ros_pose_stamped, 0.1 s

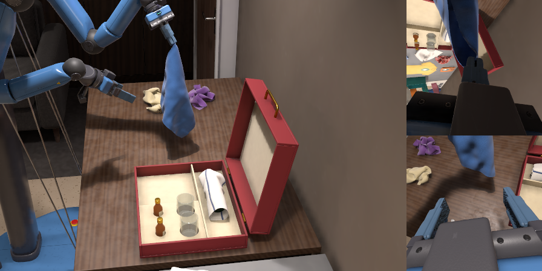R 379 -128 307, 71 35 -61, 44 -90 0, 94. L 563 -29 460, 43 -45 -78, 90 31 32, 2. Base. Camera 431 -1816 1172, 12 84 -53, 99 -13 1
right_pose: {position: {x: 0.3794, y: -0.1275, z: 0.3066}, orientation: {x: -0.875, y: -0.203, z: -0.428, w: 0.101}}
right_gripper: {position: 0.0938}
left_pose: {position: {x: 0.5631, y: -0.0291, z: 0.4600}, orientation: {x: 0.587, y: 0.738, z: -0.045, w: 0.330}}
left_gripper: {position: 0.0017}
base: {forward: 0.0000, left: 0.0000, turn_left: 0.000}

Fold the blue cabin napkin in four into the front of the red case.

right_pose: {position: {x: 0.3794, y: -0.1277, z: 0.3065}, orientation: {x: -0.875, y: -0.203, z: -0.428, w: 0.101}}
right_gripper: {position: 0.0936}
left_pose: {position: {x: 0.5627, y: -0.0237, z: 0.4563}, orientation: {x: 0.602, y: 0.729, z: 0.005, w: 0.325}}
left_gripper: {position: 0.0000}
base: {forward: 0.0001, left: -0.0001, turn_left: 0.000}
